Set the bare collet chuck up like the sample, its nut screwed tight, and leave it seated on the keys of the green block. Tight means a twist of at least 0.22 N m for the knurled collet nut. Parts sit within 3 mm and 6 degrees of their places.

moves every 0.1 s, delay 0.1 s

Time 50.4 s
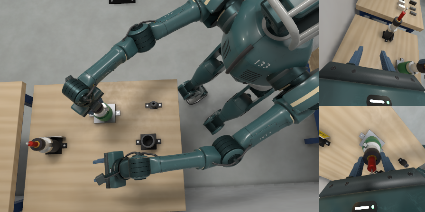C577 R435711298499600499567502574049e483675353 L442699238424564491489500599050e556684253

R502501501502557500500
R502501500501555500500
R502501500501546499500
R501501500500534499511
R501501500500518499500
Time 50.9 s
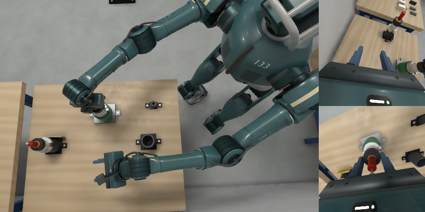C577 R435711298499600500599501487049e484675352 L442699238424564491489500599050e556684253

hold
hold
R500499500500496500500
R500500500500477499500
R500500500500456499500
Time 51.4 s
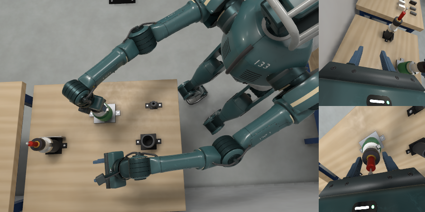C577 R435711298500600500596500473060e484675351 L442699238424564491489500599050e556684253

R500500500499445499500
R500499500499443499500
R500499500500442499500
R500500500500442499500
R500500500500443499500
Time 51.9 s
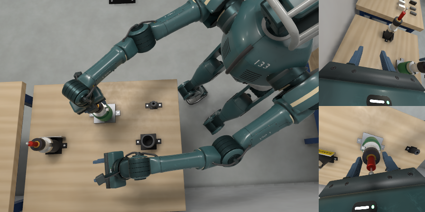C577 R435711298500600500580500560060e483674353 L442699238424564491489500599050e556684253

R499500500500442499500e501500500
R500500500499443499500
R500501500500442498500
R499500500500442499500
R500499499499442499500
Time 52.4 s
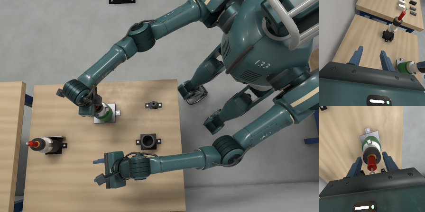C577 R435711298500600500489500599060e483673353 L442699238424564491489500599050e556684253

R500500500499442499500
R500500501500443499500
R500500500500443499500
R500499500500442499500
R499499500500442499500
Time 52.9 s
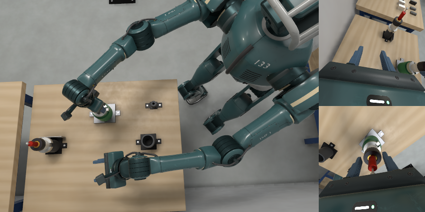C577 R435711298500600500409500541060e483672354 L442699238424564491489500599050e556684253

R500500500500442499500
R500501500500443499500
R500500500500443498500
R500500500500443498500e501501499 Le501500500
R500500499499442499500
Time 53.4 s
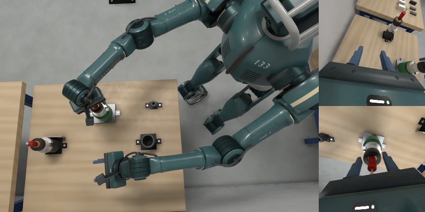C577 R435711298500600501418500442060e482670354 L442699238424564491489500599050e556684253

R500500500500442499500
R500500501500443499500
R501500500500442499500
R500500500500446499500
R499499500500465499500
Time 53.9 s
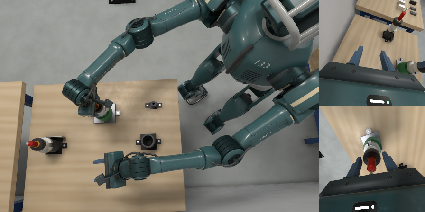C577 R435711298500600500508500400060e482670355 L442699238424564491489500599050e556684253

hold
R500500500
hold
R500501500500500500460
R500500500500500500460
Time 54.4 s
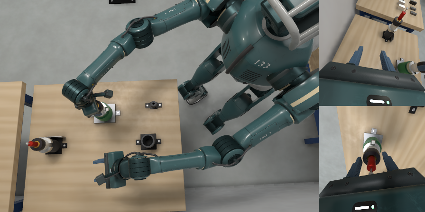C577 R435711298500600500538500408060e482669355 L442699238424564491489500599050e556684253

R500500500500500500460
R500500500500500500460
R500500500500502500490
R500500500500511500490
R500500500500524501490
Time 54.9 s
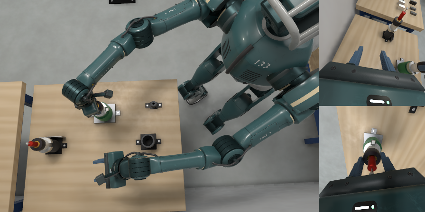C577 R435711298500600500536500407050e482670355 L442699238424564491489500599050e556684253

R500500499500539501500
R500500500500550501500
R500500500501555501500
R500500500501556501500
R501500500501557501500e501504497 Le500500500
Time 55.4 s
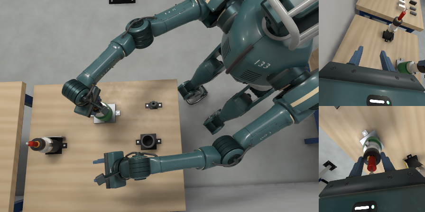C577 R435711298500600500459500409049e482670355 L442699238424564491489500599050e556684253

R501500500501557501500
R501500500501557501500
R500500501500557501500
R500500501500557501500
R500500501501557501500
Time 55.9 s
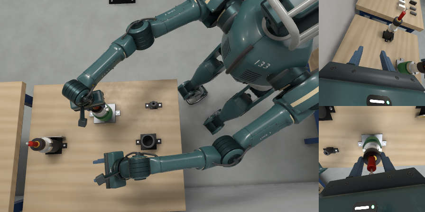C577 R435711298500600500401500487049e482671354 L442699238424564491489500599050e556684253

R501500500501557501500
R501500500501557501500
R500500500500557501500
R500500500501557502500
R500500501501557502500e501506497
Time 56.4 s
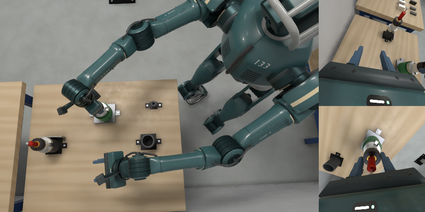C577 R435711298501600499437501578049e483672354 L442699238424564491489500599050e556684253

R500500501501557501500
R500500501501557501500
R501500501502557501500
R501500501502557501500
R501500501502557500500
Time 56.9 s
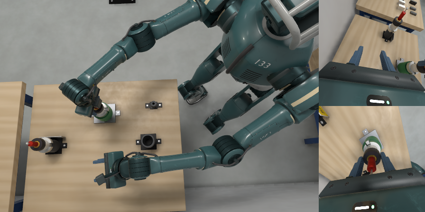C577 R435711297500600498534502594049e483674353 L442699238424564491489500599050e556683253

R501501501502557500500
R502501501502557500500
R502501501502557500500
R502501501501555499500
R502501500501546499500
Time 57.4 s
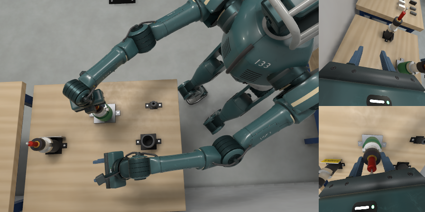C577 R435711298499600500598501521049e484675353 L442699238424564491489500599050e556683253

R502501500500534499511
R502500500500518499500
hold
R500500500500501499500
R500500500500498499500
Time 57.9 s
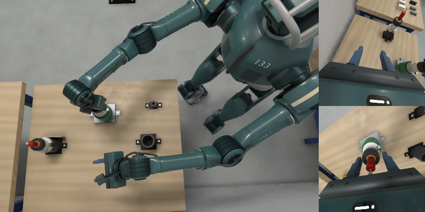C577 R435711298500600500598500480060e484675352 L442699238424564491489500599050e556683253

R500500500500488500500
R500499500500476500500
R499500500500461499500
R499500500499449499500
R500500500499444499500e498501501
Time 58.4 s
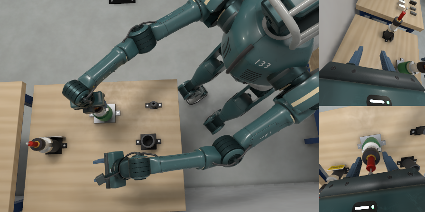C577 R435711298500600500598500522060e484674352 L442699238424564491489500599050e556683253

R500500501500443499500
R500500499500442499500
R500499500500442499500
R500500500500442499500
R500500500500442499500
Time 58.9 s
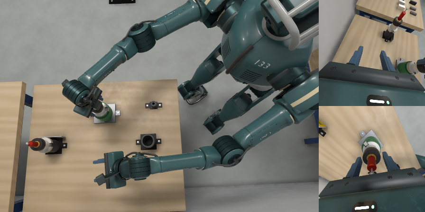C577 R435711298500600500531500595060e483674353 L442698238424564491489500599050e556684253

R500500500500443499500
R500500500499443499500
R500500500499442498500
R499500500500442499500
R500500500500442499500
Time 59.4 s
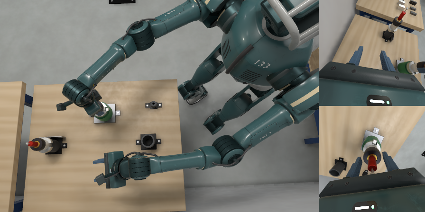C577 R435711298500600500434500575060e483672354 L442699238424564491489500599050e556684253

R500499500500443499500e500500498
R500499500500443499500
R500500499500442499500
R499500500500442499500
R500500500500442499500
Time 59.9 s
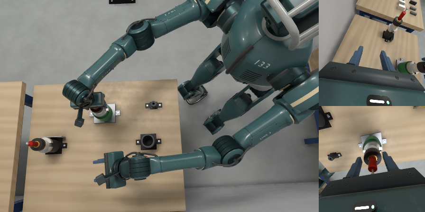C577 R435711298500600501402500481060e483672354 L442699238424564491489500599050e556684253

R500500500500442498500
R500500500500443498500
R500500500500443499500
R500500500499443499500
R500500500500442499500
